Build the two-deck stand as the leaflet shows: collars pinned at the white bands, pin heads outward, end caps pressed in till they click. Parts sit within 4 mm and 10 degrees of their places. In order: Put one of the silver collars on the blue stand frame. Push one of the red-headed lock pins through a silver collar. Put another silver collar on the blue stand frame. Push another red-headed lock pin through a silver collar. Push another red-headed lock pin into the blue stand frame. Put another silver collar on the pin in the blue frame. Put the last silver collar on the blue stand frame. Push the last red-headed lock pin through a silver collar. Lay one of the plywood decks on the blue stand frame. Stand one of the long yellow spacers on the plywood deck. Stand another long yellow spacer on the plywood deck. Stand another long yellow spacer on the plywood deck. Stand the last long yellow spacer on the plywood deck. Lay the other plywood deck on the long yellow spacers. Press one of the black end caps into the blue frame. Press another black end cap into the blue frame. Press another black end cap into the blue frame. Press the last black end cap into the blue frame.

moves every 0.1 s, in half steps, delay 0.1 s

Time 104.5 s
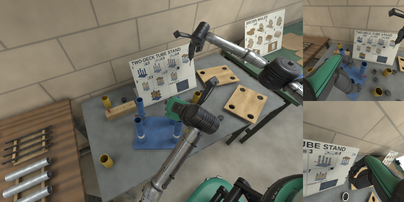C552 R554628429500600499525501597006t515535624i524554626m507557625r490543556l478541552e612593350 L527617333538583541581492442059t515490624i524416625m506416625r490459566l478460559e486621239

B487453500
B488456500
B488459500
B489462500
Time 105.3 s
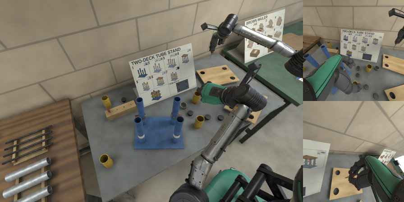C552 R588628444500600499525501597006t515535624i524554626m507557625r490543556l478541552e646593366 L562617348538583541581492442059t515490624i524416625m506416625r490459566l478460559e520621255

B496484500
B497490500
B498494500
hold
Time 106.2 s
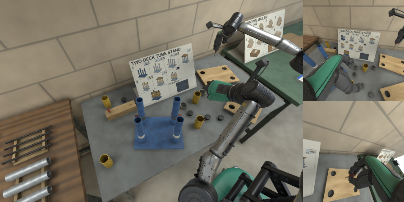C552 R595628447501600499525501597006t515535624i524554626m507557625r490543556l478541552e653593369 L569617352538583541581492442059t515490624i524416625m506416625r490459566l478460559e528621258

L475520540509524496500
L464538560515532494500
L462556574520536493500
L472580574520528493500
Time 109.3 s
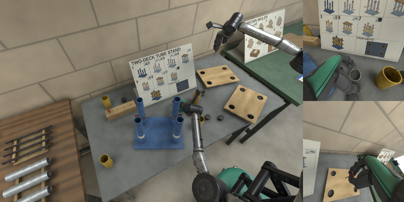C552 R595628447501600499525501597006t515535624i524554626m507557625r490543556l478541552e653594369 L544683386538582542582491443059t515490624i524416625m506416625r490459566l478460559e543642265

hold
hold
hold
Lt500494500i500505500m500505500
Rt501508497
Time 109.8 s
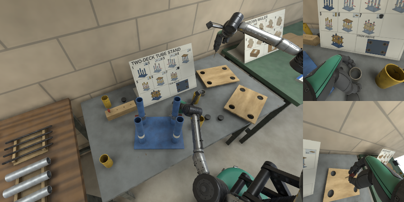C552 R595628447501600499525501597006t515535624i524554626m507557625r490543556l478541552e653593369 L544686386538582542582491443059t515490624i524416625m506416625r490459566l478460559e544643265

Li500505500m500505500
Lt500496500i500505500m500505500
Lt500496500i500505500m500505500
Li500505500m500505500
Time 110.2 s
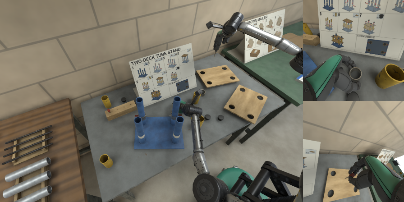C552 R595628447501600499525501597005t516535624i524554626m507557625r490543556l478541552e653593369 L544686386538582542582491443045t515484624i524423625m506423625r490459566l478460559e544643265

Lt500496500i500505500m500505500
Lt500496500i500505500m500505500
Lt500501500i500505500m501500500
Lt500495499i500501499m500501499r500500499
Lt501489498i500503499m500504498r500500497l501500498
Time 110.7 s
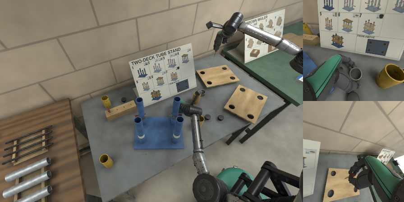C552 R595628447501600499525501597005t516535624i524554626m507557625r490543556l478541552e653593369 L544686386538582542582491443039t515482625i524428626m506428626r490459566l478460559e544643265

Lt501484497i499505499m500507498
Li499506499r500500497l501500497
Li499508499r500500497
Lr500500497l500500498
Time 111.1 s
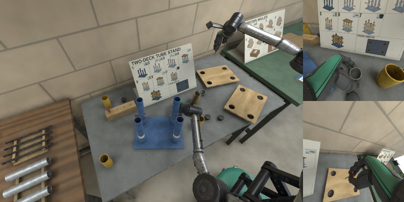C552 R595628447501600499525501597005t516535624i524554626m507557625r490543556l478541552e653593369 L544686386538582542582491443036t515479624i524428625m507428625r490459563l479460557e544643265

Lr500500497l500500498
Lm499507498r500500497l500500498
R498498487495504504500 L500488500
R492498469489512508500 L500468500r500499497l500499498
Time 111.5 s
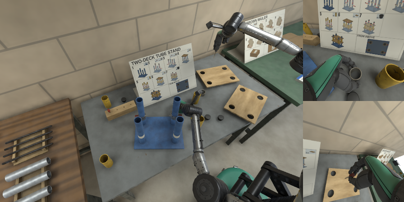C552 R595628447501600499525501597005t516535624i524554626m507557625r490543556l478541552e653593369 L544686386538582542582491443036t515480624i524428626m506428625r490460560l479460554e544643265

R485500442479520515500 L500448500
R479500416471530521500 L500436500
R478500400464536526500t501509498i499496499l500501499 L500426500r499499499l500499498
R476502392459538529500t501510497i498496498m499494497 L501412502
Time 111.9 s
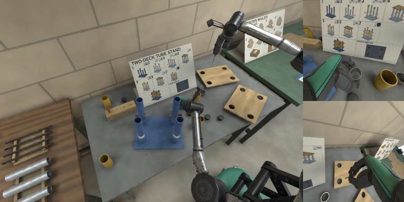C552 R591628435488598486538518591005t516535624i524554626m507557625r490543556l478541552e655594369 L544676386538582542582491443036t515480624i524428626m506428625r490459557l479459552e542641265

R475504387457540529500t501511497i498495498 L501398502499502498500e481460511
R474502385457540529500e530524508 L501382502r500499499e479450515
R473502384458540530500m500494498e541516510 L498372501500504500500e484448519
R475504383456540532500t500510497e546520509 L500370500e486446522
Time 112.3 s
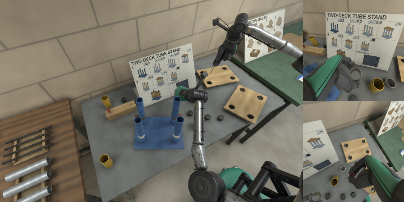C552 R583628410460585467554551566005t516536624i524554625m506557625r490543556l478542551e661599371 L545654386539582542581491443036t515480624i524428626m506428625r490458556l478458551e538633268

R475506383455540530500 L502368499500504500500e490442524
R474508381455538530500 L499370496500504500500e492438523
R472518382457538529500 L491380477500508500500
R473532384457538529500 L480396445499516498500
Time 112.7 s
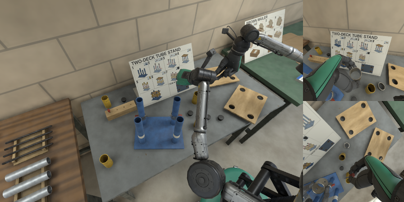C552 R576629388434565462555576535005t516536624i524554626m506557626r490543556l478542551e671606373 L544630385539582541580491441036t515480624i524428626m506428625r490457556l478458551e536620272

R474548388459536529500e546570489 L471426415499522498500
R476562394463534527500 L462462392502526499500
R476576402464532526500 L458492383502528499500
R475584407466530525500 L457508378499528498500
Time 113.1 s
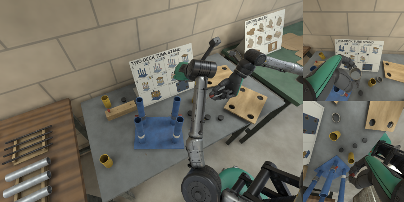C552 R568638361411535471538592492005t516536624i524554626m506557626r490543556l478542551e680620370 L539610368545582534570491429036t515480624i524428626m506428625r490457556l478458551e529617263

R476588409468530523500 L461522380499526498500
R477588410469530522500 L461536385499524498500
R480582414472528523500 L465542397499520498500e492520397
R481572422475524520500 L471538415497516500500
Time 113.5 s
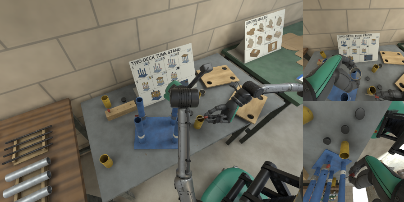C552 R562656343402513487517592464005t516536624i524554626m506557626r490543556l478542551e686634364 L530614343551582526556492417036t515480624i524428626m506428625r490457556l478458551e523623241

R484556440479518515500 L482536444498510501500
R485542462487512509500 L491538474500506500500
R483530483494506505500 L497528492
R481522494t499508497i499496498 L499512498
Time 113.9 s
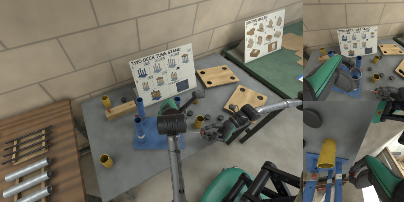C552 R558668330400501500501587450005t516536624i524554626m506557626r490543556l478542551e686646357 L525622330552583521549492413036t515480624i524428626m506428625r490457556l478458551e523626226

R486514498t499506498i499497499m500495497
R494506499
R499500498
hold
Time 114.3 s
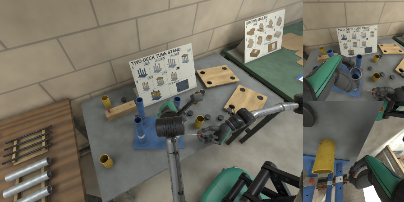C552 R555672329400500501500586449006t515535624i524554625m506557625r490543556l478542551e683648355 L525624329553582521548492413036t515480624i524428626m506428625r490457556l478458551e523627226

hold
L500500500
hold
R501498502
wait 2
R503500500
hold
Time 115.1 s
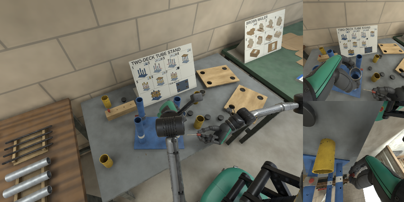C552 R555671330400500501500586449006t515535624i524554626m506557625r490543556l478542551e683648355 L525624330553582521548491413036t515480624i524428626m506428625r490457556l478458551e523627226

L502500499
L502504499
L500508497
L500510497501500502500
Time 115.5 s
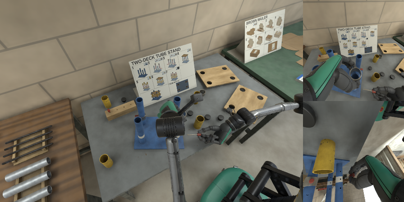C552 R555671330400500501500586449006t515535624i524554626m506557625r490543556l478542551e684648355 L525624329553582521548491413036t515480624i524428626m506428625r490457556l478458551e523627225

L502510496502500503500
L502512496t502486498i498508498m501506499
L500512497
L500512500
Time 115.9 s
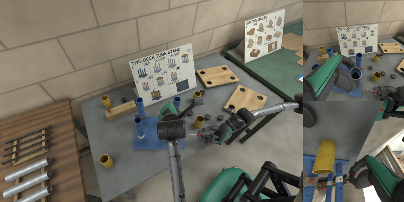C552 R555671330400500501500586449006t515535624i524554626m506557625r490543556l478542551e684648355 L525627329551583522548493413036t515480624i523428625m506428625r490457556l478458551e524628223

L500510500
L500506500
hold
hold
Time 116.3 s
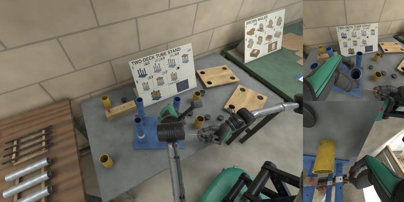C552 R555671330400500501500586449006t515535624i524554626m506557625r490543556l478542551e684648355 L525629329551583522548493413036t515480624i523428625m507428625r490457556l478458551e524629223

L500514500500500503500
L500528500499500506500
L502538499
L502544499500500503500
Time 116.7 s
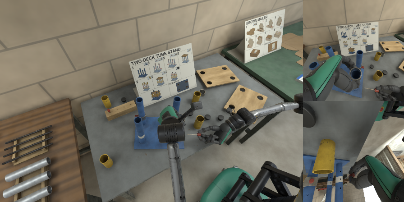C552 R555671330400500501500586449006t515535624i524554626m506557625r490543556l478542551e684648355 L525632329550584522549494413036t515480624i523428625m507428625r490457556l478458551e524629222

L500554500
L500562500
L502566499
L500568497
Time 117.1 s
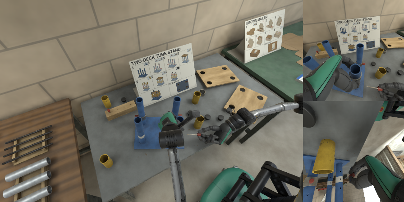C552 R555671330400500501500586449006t515535624i524554626m506557625r490543556l478542551e684648355 L525644329549585521549494413036t515480624i523428625m507428625r490457556l478458551e527633219

L500568497
L502566499498500501500
L500556500
L500544500
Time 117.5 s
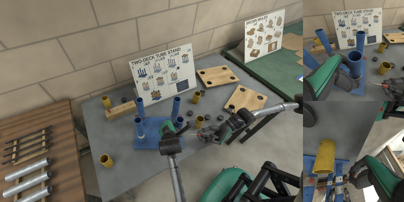C552 R555671330400500501500586449006t515535624i524554626m506557625r490543556l478542551e684648355 L525659329549585521549494413036t515480624i523428625m507428625r490457556l478458551e529637216

L502530499t500486497i500508498
L502522499
L500512500
hold
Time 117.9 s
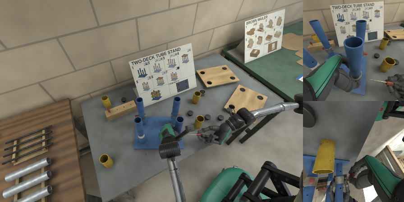C552 R555671330400500501500586449006t515535624i524554626m506557625r490543556l478542551e684648355 L525667329549585521549494413036t514480624i524428625m507428625r490457556l478458551e531639215

hold
hold
R484500502500504500500 L501496502500492500500
R471502504500506500500 L500496503500486500500
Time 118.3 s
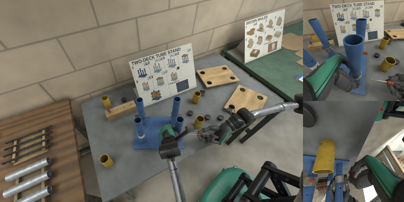C552 R555671330400500501500586450006t515535624i524554626m506557625r490543556l478542551e684648355 L525667329549585521549494413036t514480624i524429625m507428625r490457556l478458551e531639215

R472500503500506500500 L500498503500490500500
R481500501 L500498500500496500500t503486498m500507498
hold
R498500501
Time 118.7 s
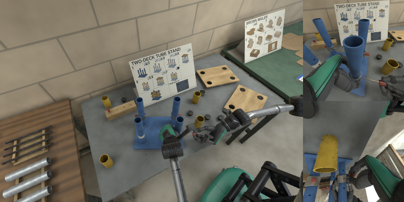C552 R550672330400500504498586450006t515535624i524554626m506557625r490543556l478542551e679650354 L525667330547585524555493417036t514480624i524429625m507428625r490457556l478458551e531639214

hold
hold
R497498500
R494498499
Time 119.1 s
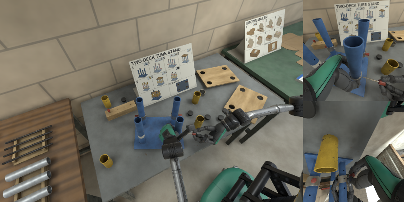C552 R549672331400500504498586450006t515535624i524554626m506557625r490543556l478542551e678650354 L525667330547585524555493417036t515480625i524429625m507428625r490457556l478458551e531639214

R491498501
R490500500t498507498i500497499
R489500498
R490498500
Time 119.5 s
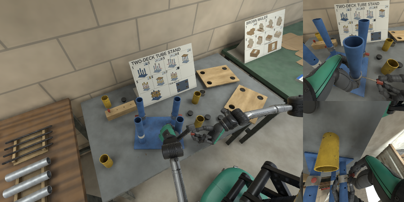C552 R547672331400500504498586449006t515535624i524554625m506557625r490543556l478542551e676650353 L525667330547585524555493417036t515480625i524429625m507428625r490457556l478458551e531639214

R493498500
hold
hold
Rt501508498m499494498
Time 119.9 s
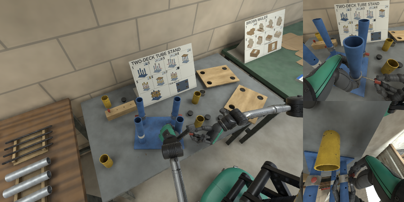C552 R546672331400500504498586450005t514535624i524553625m507558625r490543556l478542551e675651353 L525667330547585524555493417036t515480625i524429625m507428625r490457556l478458551e531639214

hold
R490500500
R480500500t501508497m500493497
R474498499
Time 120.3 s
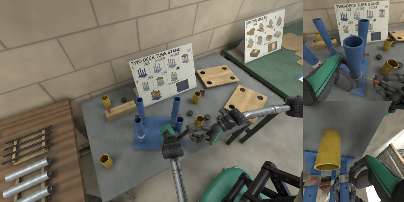C552 R544672331400500504498586450005t515535624i524553625m506557626r490543556l478542551e674651353 L525667330547585524555493417036t515480625i524429625m507428625r490457556l478458551e531639214

R474498499t500509497i499497499
R478500501
R483500500
R487500499
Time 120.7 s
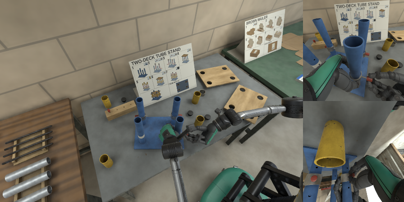C552 R539672331400500504498586450005t515535624i524553625m506557626r490543556l478542551e669651352 L525667330547585524555493417036t515480625i524429625m507428625r490457556l478458551e531639214

R489500498
R493500500500498500500t500510497
R497498500m500493497
hold
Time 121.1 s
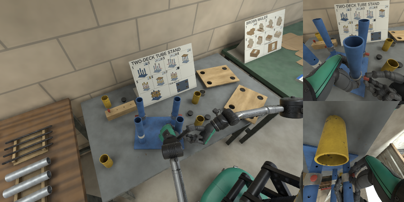C552 R537672331400500504498586450005t515535624i524553625m506557626r490543556l478542551e666651352 L525667329547585524555493417036t515480625i524429625m507428625r490457556l478458551e531639214

hold
R497500500
R494500499 Lt501485497i499507499m499506498
R493498500
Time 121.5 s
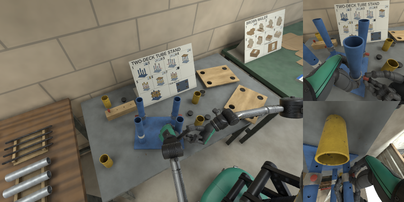C552 R537672331400500503498586450005t515535624i524553625m507557626r490543556l478542551e666651352 L525667329547585524555493417036t515480625i524429625m507429625r490457556l478458551e531639214

R493498500
R494498499
hold
hold
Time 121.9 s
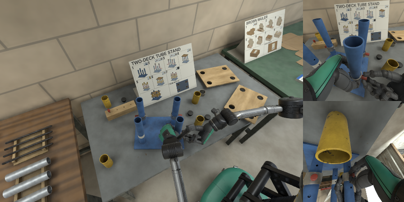C552 R535672331400500503498586450005t515535624i524553625m507557626r490543556l478542551e665651352 L525667330547585524555493417036t515480625i524428625m506428625r490457556l478458551e531639214

Rt501510497m499492496
Rt501507498m499494497 Lt501489498i499505499m500505499
Rt500502499i500499499m500498499 Lt500496500i500502500m500502500
Rt500499500i500501500m501501500 Lt500501500i500499500m500499500
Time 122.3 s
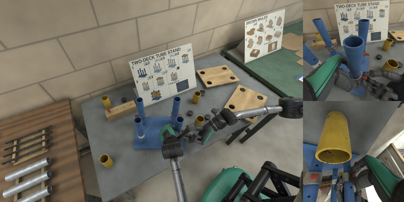C552 R535672331400500504498586450005t515535624i524553625m506557625r490543556l478542551e664651352 L525667330547585524555493417036t515480625i523428625m506428625r490457556l478458551e531639214

Ri500502500m501502500 Lt500501500i500499500m500499500
Rt500499500i500502500m500502500 Lt500501500i500498500m500498500
R500500500t500498500i500503500m500502500 Lt500502500i500498500m500498500
Rt500494500i500507500m500506500r500499501l500499501 Lt500505500i500495500m500494500r500501501l500501501
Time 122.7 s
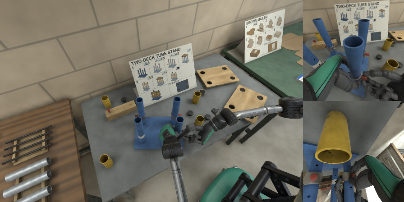C552 R535672331400500504498586450009t515533624i524555625m507560626r490543556l478542551e664651352 L525667330547585524555493417041t515482625i524426626m506426626r490457556l478458551e531639214

Rt500492501i500514500m500508500r500500503l500500503 Lt500506500i500493500m500493500r500503503
Rt500495501i499511500r500498506l500499504 Lr500502506l500501504
Rt500498500i499505500r500499503l501498506 Lr500501504l501501504
Rr500497504 Lr500500503l501501506
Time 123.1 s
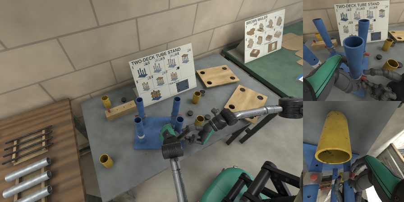C552 R535672331400500504498586450026t515526625i524568625m507568626r490542561l478541554e664651352 L525667330547585524555493417053t514488625i524419626m506419626r490460560l478460553e531639214

Ri500499500r500498504l500500502 Lr500500502
Rm500499500l500500502 Lr500500502l500500504
Rr500500502 Lr500500502l500500502
Rr500501501 Lr500500502
Rr500501501l501499501 Lr500500502
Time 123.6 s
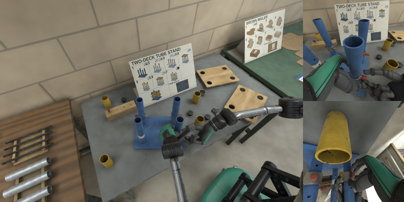C552 R535672331400500504498586450025t515527624i524567625m507567626r490540565l478540559e664651352 L525667330547585524555493417054t515488625i524419626m506419626r490460564l478461559e531639214

Lr500500502
R504500499 L500496500
R517500500 L499480498
R533496501 L497462500
R537488500 L496452498
